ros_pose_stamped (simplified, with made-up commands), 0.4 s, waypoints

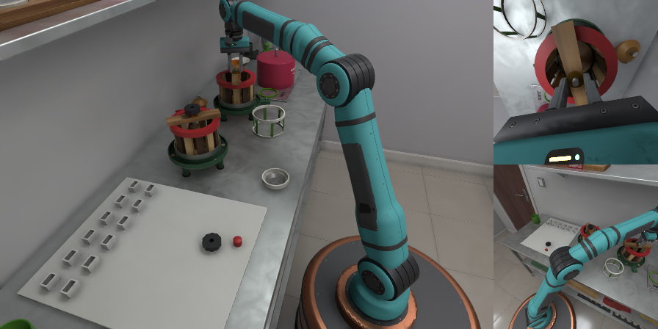R 346 -784 1022, 0 -1 -100, 97 -22 0, 29. Base. Camera 600 414 1499, -18 -76 -62, -97 25 -2
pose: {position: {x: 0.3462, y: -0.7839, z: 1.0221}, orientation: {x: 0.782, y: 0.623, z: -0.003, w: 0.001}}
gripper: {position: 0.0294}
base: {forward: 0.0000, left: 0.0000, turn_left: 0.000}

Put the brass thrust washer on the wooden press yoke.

pose: {position: {x: 0.3465, y: -0.7838, z: 1.0214}, orientation: {x: 0.782, y: 0.623, z: -0.003, w: 0.001}}
gripper: {position: 0.0514}
base: {forward: 0.0001, left: -0.0002, turn_left: 0.000}
